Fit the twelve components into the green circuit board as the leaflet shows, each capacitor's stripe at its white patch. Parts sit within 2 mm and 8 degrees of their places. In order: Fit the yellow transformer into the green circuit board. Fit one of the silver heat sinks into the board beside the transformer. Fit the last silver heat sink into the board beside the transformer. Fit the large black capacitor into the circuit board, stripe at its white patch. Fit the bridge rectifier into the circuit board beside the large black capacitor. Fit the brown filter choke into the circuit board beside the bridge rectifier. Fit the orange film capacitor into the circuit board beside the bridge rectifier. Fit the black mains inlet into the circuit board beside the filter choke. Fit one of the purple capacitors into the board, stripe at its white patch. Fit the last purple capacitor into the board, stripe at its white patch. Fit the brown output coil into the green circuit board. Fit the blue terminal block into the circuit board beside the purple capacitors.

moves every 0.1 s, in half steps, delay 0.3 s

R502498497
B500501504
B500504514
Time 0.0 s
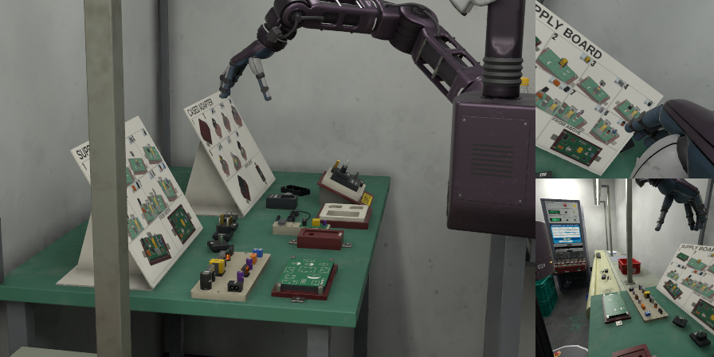C513 R485559711500600500408500539081t513490603i518589604m503590605r489590602l476588586e571524719

B499509528
R497500493 B498513542
B498517553
B497519562
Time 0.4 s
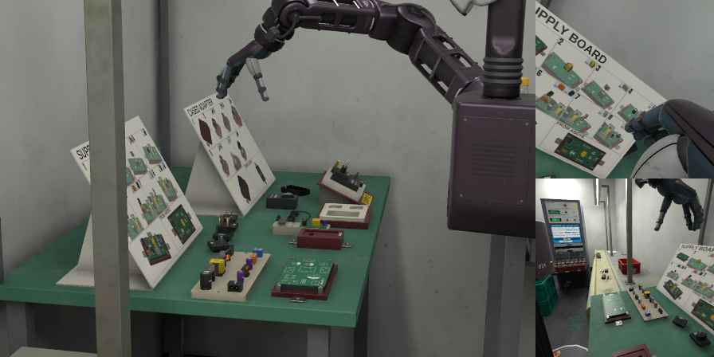C513 R482559706500600499407500536081t513490603i518589604m503590605r489590602l476588586e569524718

B497521569
B497522573
B497522572
B496522569
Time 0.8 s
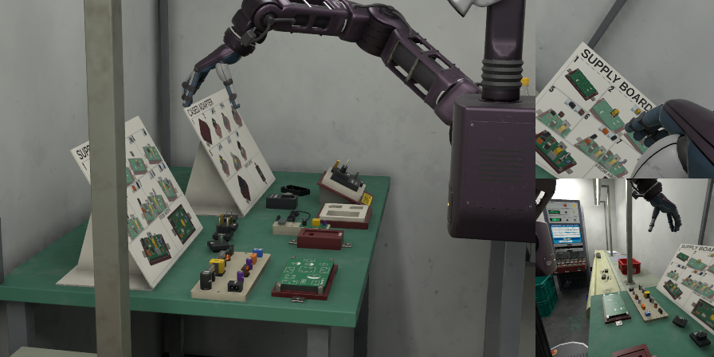C513 R467559676500600500402500520081t513490603i518589604m503590605r489590602l476588586e553524704

B497520564
B498517555
R502498501 B498514545
B499510533
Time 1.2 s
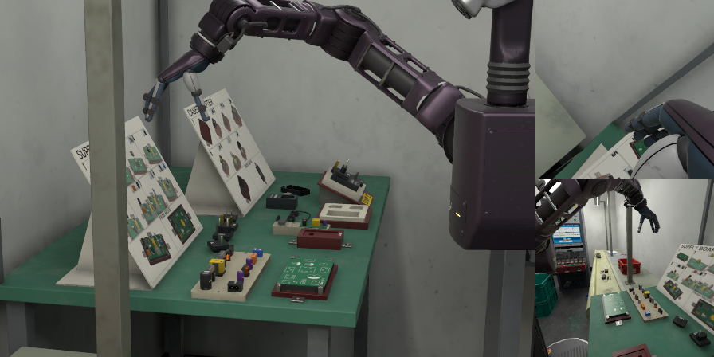C513 R455559635500600500400500498081t513490603i518589604m503590605r489590602l476588586e533524681

B499506519
hold
hold
hold
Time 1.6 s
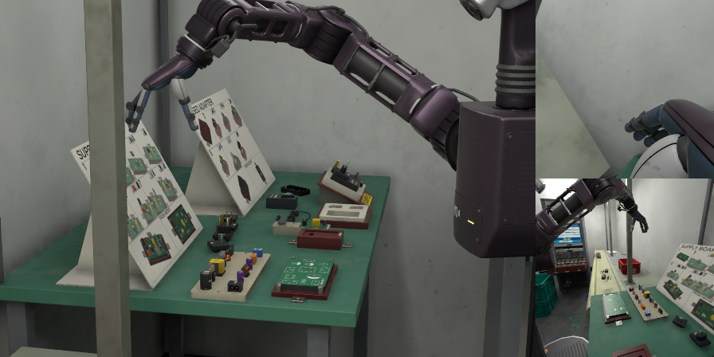C513 R453559611500600500401500485081t513490603i518589604m503590605r489590602l476588586e523525664

hold
hold
hold
hold
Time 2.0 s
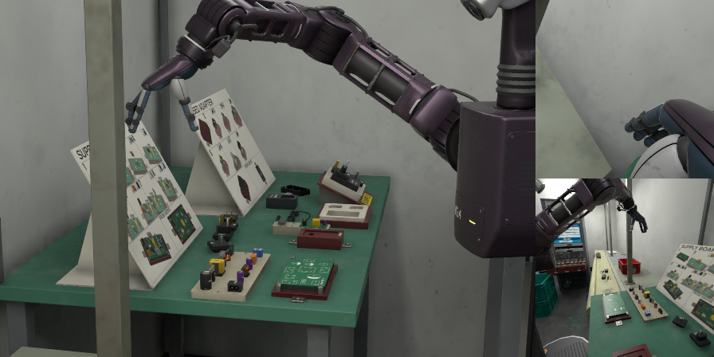C513 R453559611500600500401500485081t513490603i518589604m503590605r489590602l476588586e523525663

hold
Rm500497500
Ri498500500m500480498r500487501l500496502
Ri496500500m501457483r500463494l502476506
Ri496500500m502453463r502448471l505451493
Ri497500500m501471463r502459456l506450469
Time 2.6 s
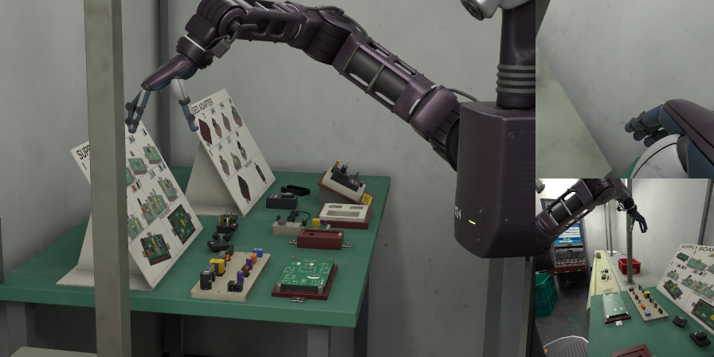C513 R453559610500600500401500485081t513490603i518589604m503587605r489590602l476588586e523524662

Rm501489477r502483464l504472462
Rr501497483l501494472
Rm500499496
Rt500503501i500497501r500500496l500500495
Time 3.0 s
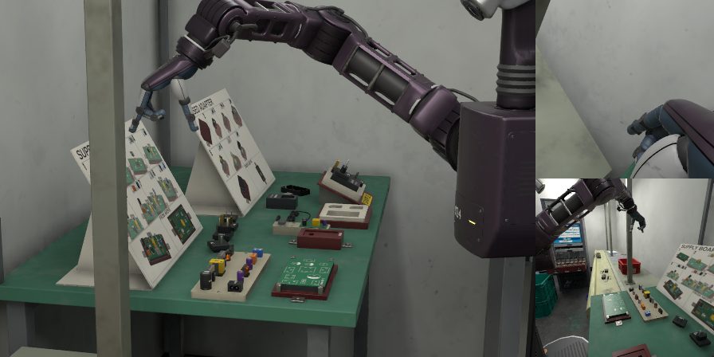C513 R453559610500600500401500485061t513490603i514589604m505539573r491536576l481539579e523524662

R503500500498504499500t500512501i500489501
R504504505497510498500t500511501
R504506508493516495500t500512500i500487500
R505508511489518495500t500511500i500488500
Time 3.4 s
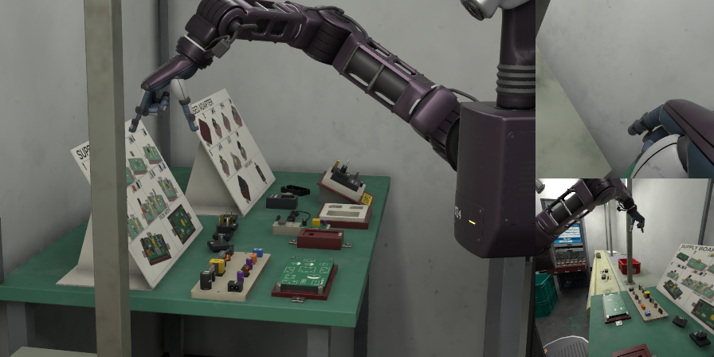C513 R453559610500600500401500485060t513490603i513588604m505537563r492534558l482533551e523524662

R505510513483524493500t500512500i500488500
R506512516481528492500t500508500m500500499
R507514517478532489500t500501500i500498500
R507516517475536487500t500502500i500499500
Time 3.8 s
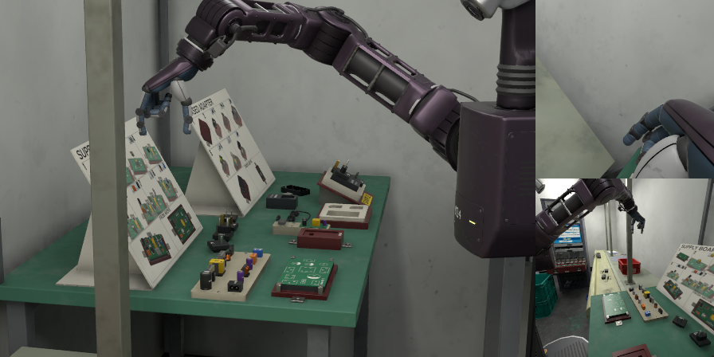C513 R454560612503600495400503495037t513505605i513572605m505537563r492534556l482532550e523525664

R508518520470540483500t500502500
R510520524467542481500t501513498i501485498m500500499r500500499
R511524525462544478500t500502500i500499500m500500501r500499500
R511526525459548475500m500500501
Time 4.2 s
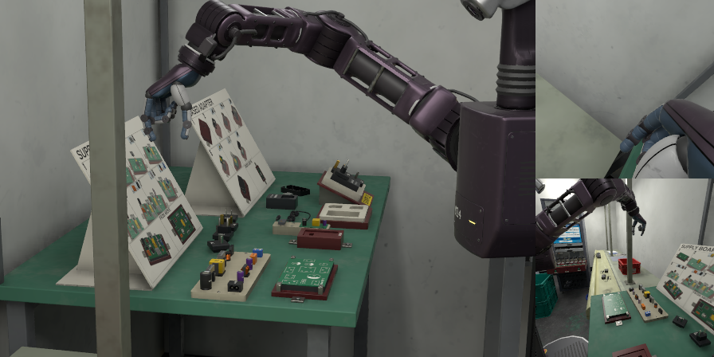C513 R455563616508597475403513519026t513512605i513565605m505537562r492534556l482532550e524528669

R513528527457552471500i499507501e514522535
R516530526455554470500
R517532524451556465500r500501500
R517536524448556463500
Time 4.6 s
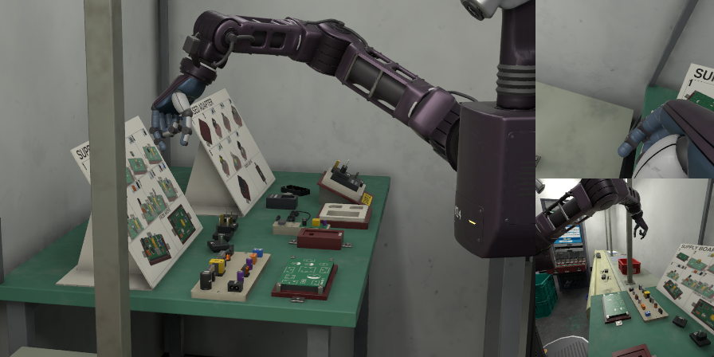C513 R457568620510584447417537542021t513516605i513563605m505537563r492533556l482532550e526533676

R517536524446558459500
R519538521444558455500
R518536520443560452500
R519536518442560451500e531542539
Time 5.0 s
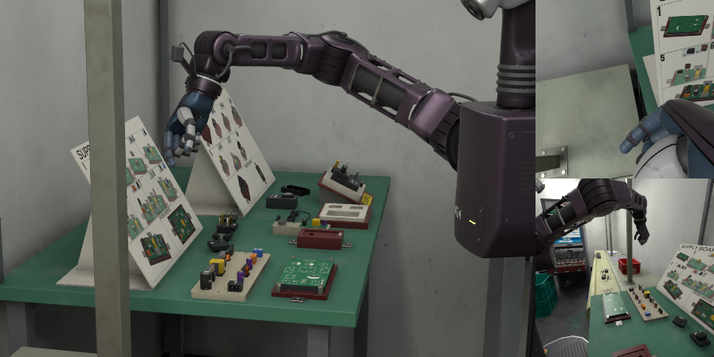C513 R459574624503562421446567551023t513515605i513564606m505537563r492534556l482532550e529538682

R519534518440560447500e533536536
R519532518439560444500e536540536
R516528519439562441500
R513526519439560441500
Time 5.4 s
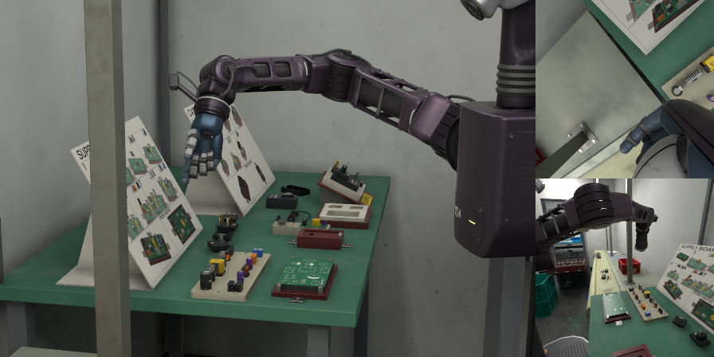C513 R462581629477524406499597525023t513515605i513564606m505537563r492534556l482532550e536549692

R512524518437560440500
R508524520437560437500
R506522522437558437500
R504522525437558437500
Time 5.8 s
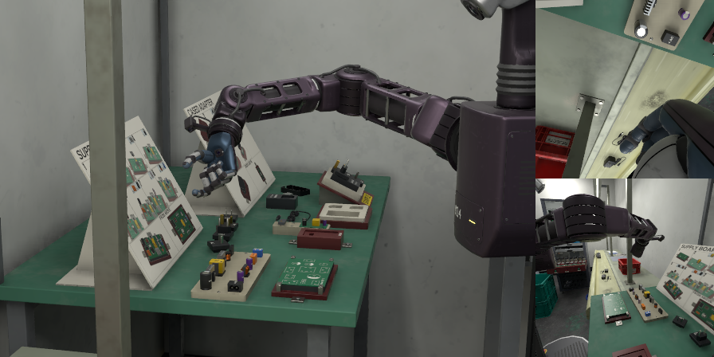C513 R463586633442502419539588474023t513515605i513564606m505537563r492534556l482532550e543557699

R501522526438558436500
R500522527439558437500
R500522527441556438500
R499524529441556438500
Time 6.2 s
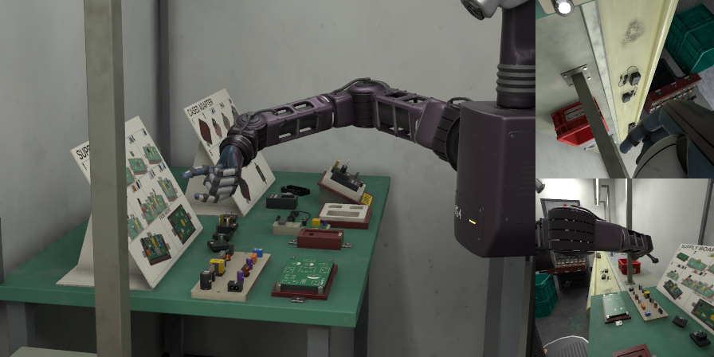C513 R463591639414506449548542423023t513515605i513564606m505537563r492534556l482532550e551563703

R496526529444554440500
R496528529446554442500
R499526529449554444500
R499526529452554446500
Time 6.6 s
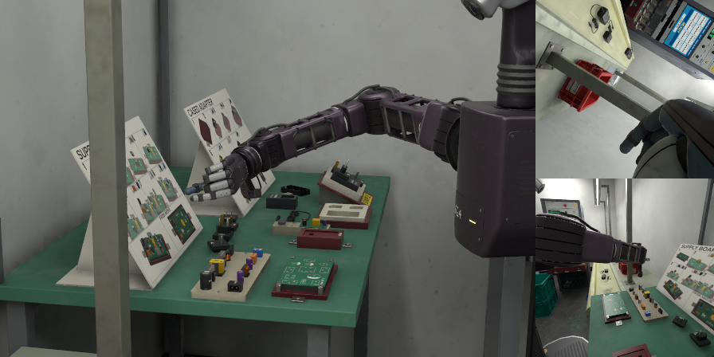C513 R462596646407528476524494403023t513515605i513564606m505537563r492534556l482532550e555565704

R500526527457552447500
R501528526458550448500
R504526525463548452500
R504524525467548454500
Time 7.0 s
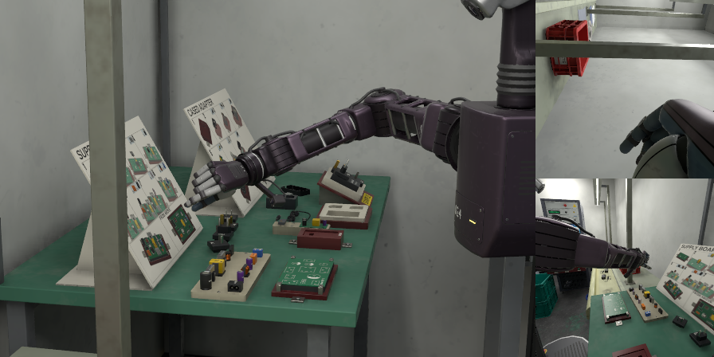C513 R462603653420559494476459412023t513515605i513564606m505537563r492534556l482532550e558567705

R506522522471546457500
R507522517475544460500
R510520514480542463500
R512518511483540466500
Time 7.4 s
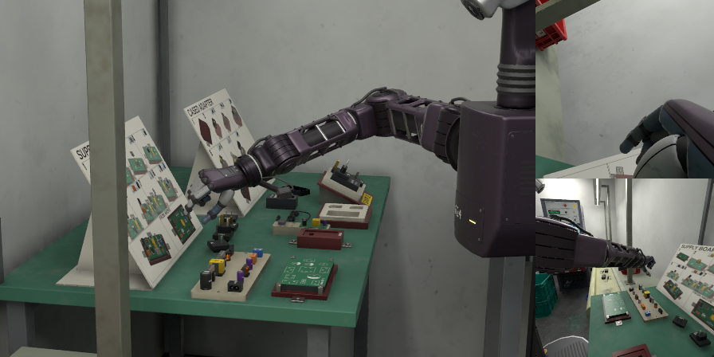C513 R463610659445583498433455441023t513515605i513564606m505537563r492534556l482532550e558566705

R515518510486538468500
R514516508489534470500
R514516508493530473500
R513516507496528475500
